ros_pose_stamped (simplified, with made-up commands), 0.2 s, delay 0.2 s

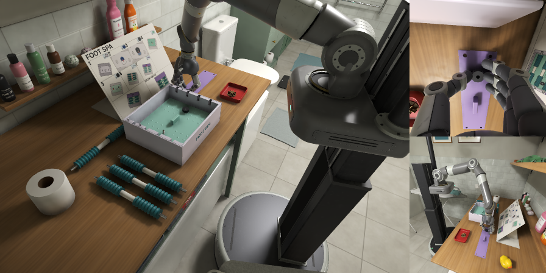R 566 -350 30, 2 -1 -100, 95 -31 2, 23, tips 0 -24 175, 30 17 178, 0 22 176, -30 31 178. Base. Camera 317 683 731, 10 -71 -69, -98 -19 6
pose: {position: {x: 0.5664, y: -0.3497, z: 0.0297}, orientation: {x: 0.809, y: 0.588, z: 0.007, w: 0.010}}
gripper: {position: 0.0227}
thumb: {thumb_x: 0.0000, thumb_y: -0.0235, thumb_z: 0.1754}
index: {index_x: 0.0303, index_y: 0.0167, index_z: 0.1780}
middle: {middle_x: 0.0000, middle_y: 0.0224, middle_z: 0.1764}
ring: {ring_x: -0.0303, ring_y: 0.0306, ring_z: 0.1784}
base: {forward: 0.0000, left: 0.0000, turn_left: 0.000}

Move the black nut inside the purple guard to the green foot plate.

pose: {position: {x: 0.5669, y: -0.3479, z: 0.0859}, orientation: {x: 0.809, y: 0.588, z: 0.007, w: 0.010}}
gripper: {position: 0.0082}
thumb: {thumb_x: 0.0000, thumb_y: -0.0150, thumb_z: 0.1723}
index: {index_x: 0.0303, index_y: 0.0163, index_z: 0.1778}
middle: {middle_x: 0.0000, middle_y: 0.0125, middle_z: 0.1734}
ring: {ring_x: -0.0303, ring_y: 0.0307, ring_z: 0.1783}
base: {forward: 0.0001, left: 0.0000, turn_left: 0.000}
